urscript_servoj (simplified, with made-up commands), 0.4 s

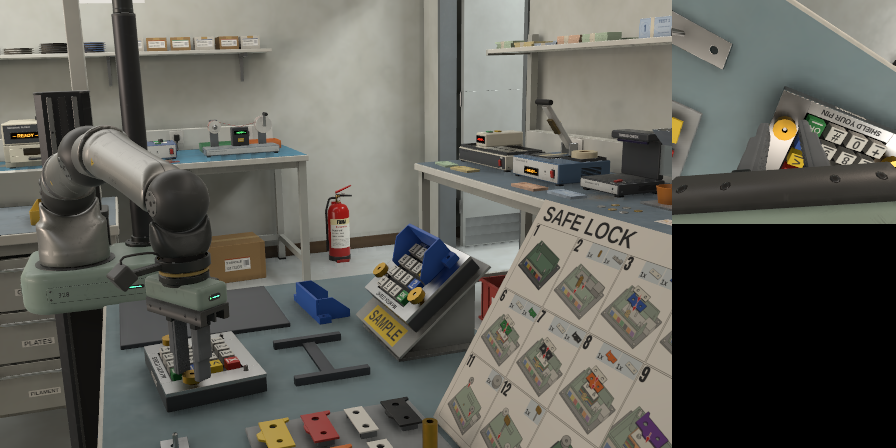R joints -8 69 22 33 -21 80 77, 746 180 52, 0 0 -100, -83 -55 0, 31. Torso joints 499. Base. Camera 1634 119 428, -94 28 -21, 29 96 -3
servoj([-0.1459, 1.2094, 0.3882, 0.5684, -0.3672, 1.3981, 1.3400])
rq_move(182)
set_torso([0.499])
set_base([0.000, 0.000, 0.0000])

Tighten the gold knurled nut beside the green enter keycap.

servoj([-0.1030, 1.2262, 0.5495, 0.5743, -0.5171, 1.4155, 0.4841])
